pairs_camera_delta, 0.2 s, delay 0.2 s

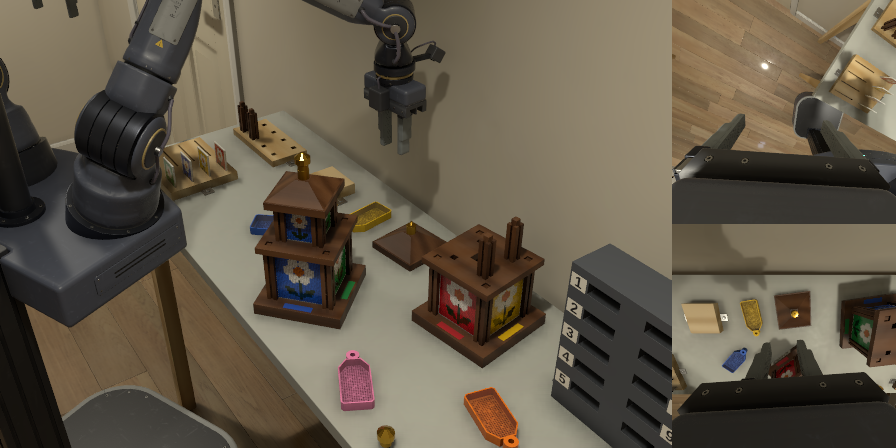R 104 -144 1404, 4 83 55, 61 42 -68, 36. L -615 -475 1740, 3 83 55, 82 30 -49, 110. Base. Camera 885, -4 -83 -56

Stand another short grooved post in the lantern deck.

R: position x=-75 y=-43 z=+98 rotation rx=+0.6 ry=+0.6 rz=+0.8 | L: position x=+0 y=+0 z=+0 rotation rx=+0.0 ry=+0.0 rz=-0.1 | base forward=+0 left=+0 turn_left=+0.0
